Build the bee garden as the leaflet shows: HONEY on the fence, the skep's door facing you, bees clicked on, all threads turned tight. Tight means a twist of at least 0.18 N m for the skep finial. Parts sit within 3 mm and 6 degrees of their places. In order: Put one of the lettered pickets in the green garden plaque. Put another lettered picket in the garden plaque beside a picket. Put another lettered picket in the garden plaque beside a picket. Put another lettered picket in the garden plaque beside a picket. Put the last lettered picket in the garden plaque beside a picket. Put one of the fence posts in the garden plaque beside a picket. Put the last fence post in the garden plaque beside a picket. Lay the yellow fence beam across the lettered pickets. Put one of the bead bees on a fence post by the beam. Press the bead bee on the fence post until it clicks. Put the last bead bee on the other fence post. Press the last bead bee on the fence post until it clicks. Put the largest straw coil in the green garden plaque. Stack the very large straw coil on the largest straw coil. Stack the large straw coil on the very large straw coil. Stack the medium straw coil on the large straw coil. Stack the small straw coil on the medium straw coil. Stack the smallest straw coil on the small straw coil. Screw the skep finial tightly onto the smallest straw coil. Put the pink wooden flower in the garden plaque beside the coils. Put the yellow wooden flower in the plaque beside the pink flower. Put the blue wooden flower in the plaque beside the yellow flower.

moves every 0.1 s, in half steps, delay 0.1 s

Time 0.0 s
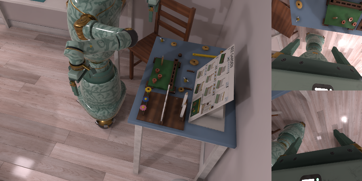C549 R441704433501600500466500406110e495665478 L531687562500600501466500406110e533633634

hold
B501499499
B503497497
R500500500 L500500500 B506494495
B509490492
B511487490
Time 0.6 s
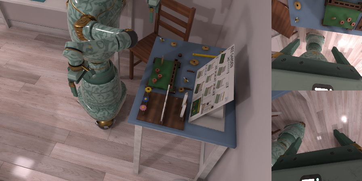C549 R440704430501600500465500406110e494665475 L532687559500600500465500406110e535633631

B514484488
L498498499 B517482485
B518480483
B520477482
B522475480
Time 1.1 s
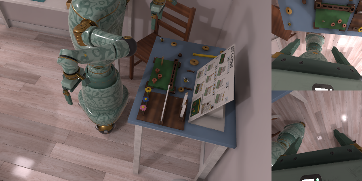C549 R436704418501600500460500408110e493665461 L535687541499600501460500408110e541633614

B523474479
B524473478
B525472477
R498500499 B525472478
B524472478
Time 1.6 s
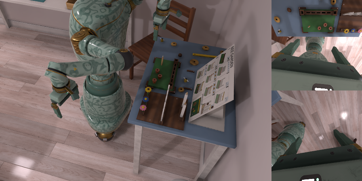C549 R429704399501600500452500412110e489665438 L537687513500600501452500412110e550633587

B524473478
B523474479
B522475480
B521477481
B519478483
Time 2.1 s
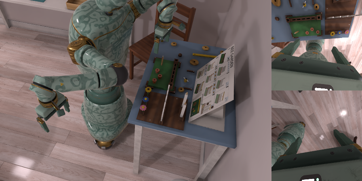C549 R420704381501600500445500416110e484665415 L538687487500600501445501416110e556633559

B517481485
B515484487
B512487489
B509490491
B506493494
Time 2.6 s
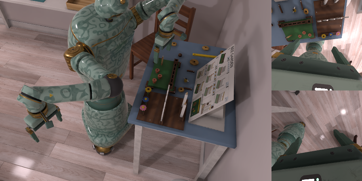C549 R414704371501600500441500419110e479665400 L537687470500600501441501419110e559633539

B504496497
hold
hold
hold
hold
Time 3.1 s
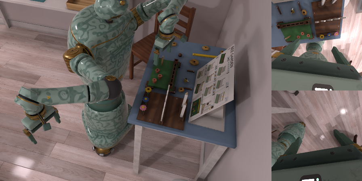C549 R413704369501600500440500420110e478665397 L537687467500600501440500420110e560633535

hold
hold
L500508491500510500494
L502520476500524500478
L508536454500542500500
L510550437500558500481
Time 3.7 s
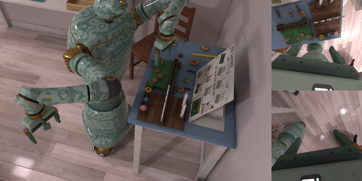C549 R413704369501600499440500420110e478665397 L537689464500600501434500425088e561636532

L512560426500568500500
L512562422497572501482
L512562422497572501500
L513564425498572499485
L513566429498568499500
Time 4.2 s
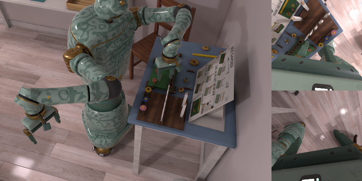C549 R413704369501600499440500420110e478665397 L541705444499600501402499479051e563655512

L509566439497558498500
L506568457497540498500
L504568477498522499500
L503552490498510499500
L499530497
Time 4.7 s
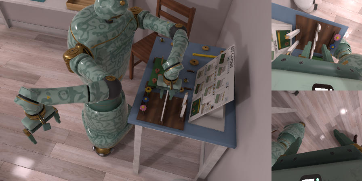C549 R413704369501600500440500420110e478665397 L543724430499600502403498525036e559674500

L500514500
hold
hold
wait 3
L497498501
hold
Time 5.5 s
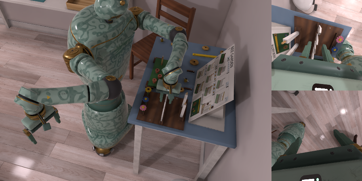C549 R413704369501600500440500420110e478665397 L543728430499600501403499526036e559677500

L499498502
hold
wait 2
L499508502
L499518502
L497532501500502500500
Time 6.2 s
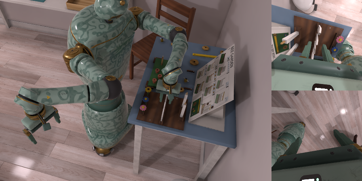C549 R413704369501600500440500420110e478665397 L543729430499600501403499526036e560678500

L498544499
L500550500
L499546502
L499532502
L499520502498500499479
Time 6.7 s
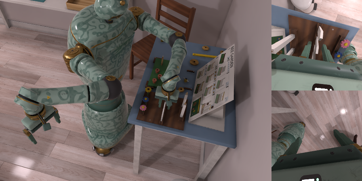C549 R413704369501600500440500420110e478665397 L543741430499600501404499527036e560685500

L500510500
L500502500500500500484
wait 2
L499500502
L499498502
L499486502
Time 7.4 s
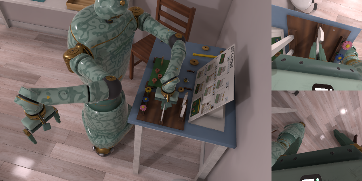C549 R413704369501600500440500420110e478665397 L543743430500600501404499527005e560687500

L499470502
L499450502
L501430503
L502410505
L504396514
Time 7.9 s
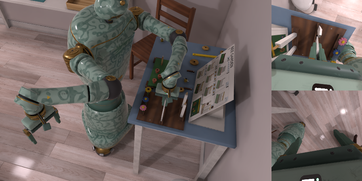C549 R413704369501600500440500420110e478665397 L543733430500600500404500527005e560680500

L508402530
L514420549
L520450574
L528476596e552486582
L532492610
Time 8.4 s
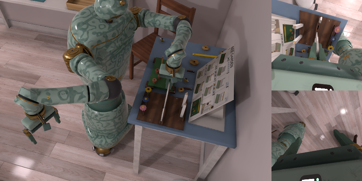C549 R413704369501600500440500420110e478665397 L546710441500600500404500527005e565665510

L533500613
L530506613
L530512613
L531518612
L532524610e517526608
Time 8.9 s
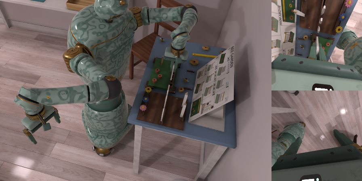C549 R413704369501600500440500420110e478665397 L555710471500600500404500527005e578665539

L532528610e509532611
L532528610e499534612
L530528609
L530530609
L528534605
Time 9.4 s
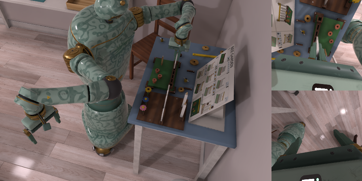C549 R413704369501600500440500420110e478665397 L564717501499600500404500527005e579674571

L525542594
L519550568
L511554541
L504544521
L501528510501500498500
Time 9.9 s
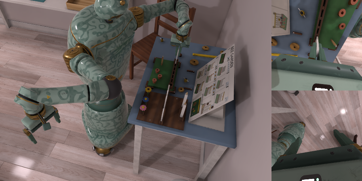C549 R413704369501600500440500420110e478665397 L569730522499600500404499527005e571682593

hold
hold
L500500500
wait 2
L498500499
L499502497
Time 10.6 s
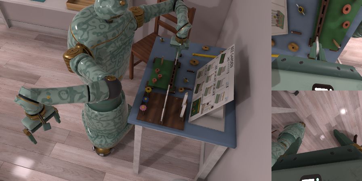C549 R413704369501600500440500420110e478665397 L570733523500600501404499527005e570684595

L500506500
L499508502
L499510502
L500510500
L500510500
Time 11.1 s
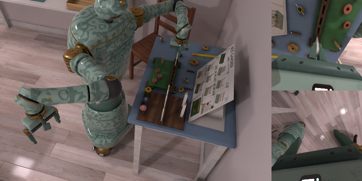C549 R413704369501600500440500420110e478665397 L570735523500600501404499527005e570685594

L500510500
L500508500
L499508502
L499510502
L500510500
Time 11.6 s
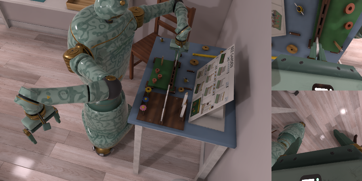C549 R413704369501600500440500420110e478665397 L570738523499600501404499527005e570686594

L498510499
L497508501
L499504502
hold
L500502500
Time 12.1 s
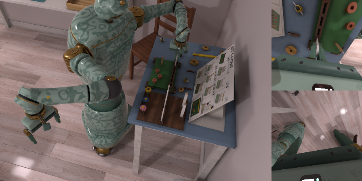C549 R413704369501600500440500420110e478665397 L570740523500600501404499527005e570686595

hold
L500500500
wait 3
L499500502500500500517
hold
hold
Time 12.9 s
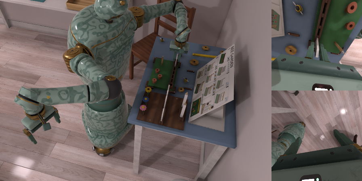C549 R413704369501600500440500420110e478665397 L570741523499600501404499527022e570686594

hold
L500498500
L500486500
L498470499
L498444495
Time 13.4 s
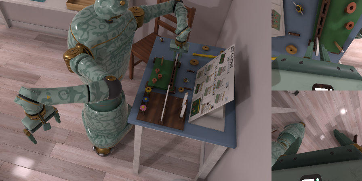C549 R413704369501600500440500420110e478665397 L570739523499600501404499527022e570686594

L497420489500500500503
L487424465
L479442435
L473464409
L468482394500500500505
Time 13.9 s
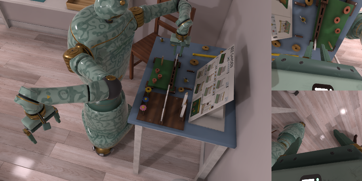C549 R413704369501600499440500420110e478665397 L567721512500600501404499527025e575679585

L464490388
L464490385498500499504
L464492385
L464492385
L467498392
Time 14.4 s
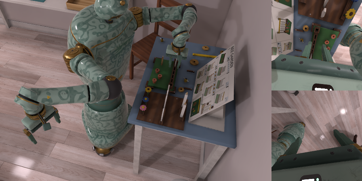C549 R413704369501600499440500420110e478665397 L557718481500600502404500527034e581672551

L470506403497500501500
L477526427
L484546454497500501503
L492544477e498544478
L498532492e500532491
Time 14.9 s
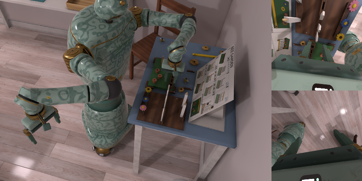C549 R413704369501600500440500420110e478665397 L551725461500600502404499527037e576674528

L499518497e501516498
hold
L499500502
hold
hold
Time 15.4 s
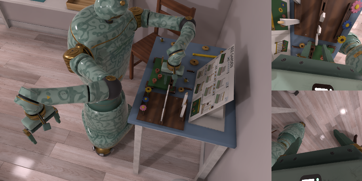C549 R413704369501600500440500420110e478665397 L551728460500600501404499527037e577678527

L499506502
L499514502
L500530500
L500544500
L499550502
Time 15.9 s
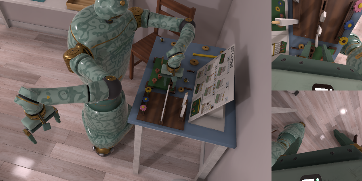C549 R413704369501600500440500420110e478665397 L551733460500600501404499527037e577681527

L499548502
L500536500
L500522500498500499478
L499510502
L499504502
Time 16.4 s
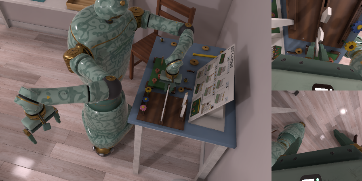C549 R413704369501600500440500420110e478665397 L551743460500600500404500527015e577689527

hold
L500500500500500500485
hold
L499498502
L499486502
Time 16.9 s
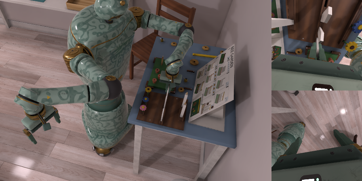C549 R413704369501600500440500420110e478665397 L551744460500600500404500527005e577689527

L499472502
L502452508
L505436519
L513430546
L522432575e515458571
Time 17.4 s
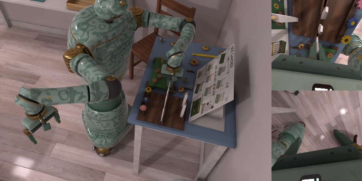C549 R413704369501600500440500420110e478665397 L552732463500600500404500527005e578682530

L529440595e515470591
L532450603
L532454606
L531454607504500500500
L531456605
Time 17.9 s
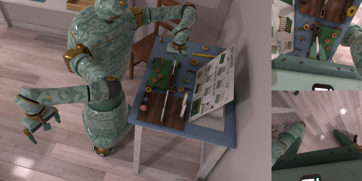C549 R413704369501600500440500420110e478665397 L560717490500600499404500527005e581673556

L529460599
L525482585
L520508566
L513544542
L506576522
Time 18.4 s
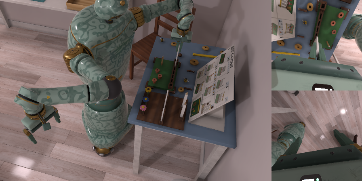C549 R413704369501600500440500420110e478665397 L567713512500600500404500527005e576672581

L501586510
L500576504
L499554502
L498532499
L498514499
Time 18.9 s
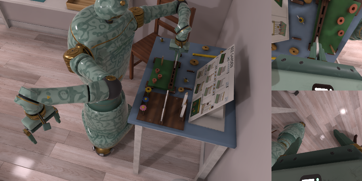C549 R413704369501600500440500420110e478665397 L568732514500600501404499527005e575682585

hold
L499500502
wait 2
L500500500
L500502500
L500506500
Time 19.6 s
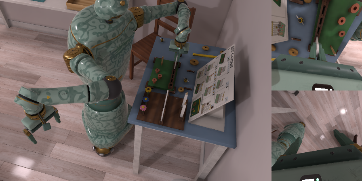C549 R413704369501600500440500420110e478665397 L568734514500600501404499527005e575683585

L498508499
L500508500
L499510502
L499510502
L499508502
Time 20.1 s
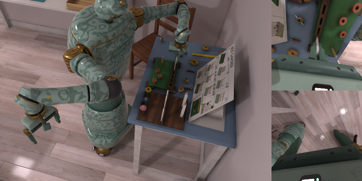C549 R413704369501600500440500420110e478665397 L567736514500600501404499527005e575685585

L500508500
L500510500
L499510502
L499508502
L500508500
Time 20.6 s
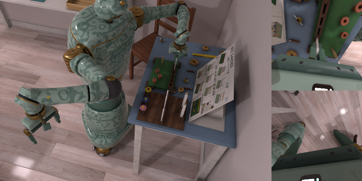C549 R413704369501600500440500420110e478665397 L568739514500600501404499527005e575686585

L500508500
L497506501
hold
hold
hold
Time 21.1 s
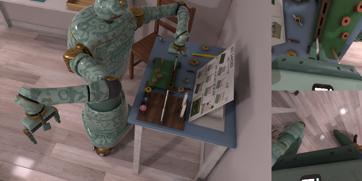C549 R413704369501600500440500420110e478665397 L567741514500600501404500527005e575687585

L500500500500500500517
hold
hold
hold
L499494502
